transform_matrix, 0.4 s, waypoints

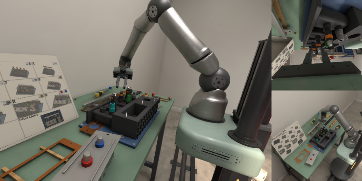R 470 27 140, -31 72 -63, -92 -39 0, 27. Base. Camera 135 655 311, 35 -90 -26, -91 -39 12
matrix: 0.247 -0.919 -0.307 0.470 -0.576 -0.394 0.716 0.027 -0.779 0.000 -0.627 0.140; gripper: 0.027
base: 0.000 0.000 0.000

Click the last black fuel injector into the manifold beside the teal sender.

matrix: 0.259 -0.919 -0.297 0.487 -0.621 -0.394 0.677 -0.068 -0.740 0.010 -0.673 0.176
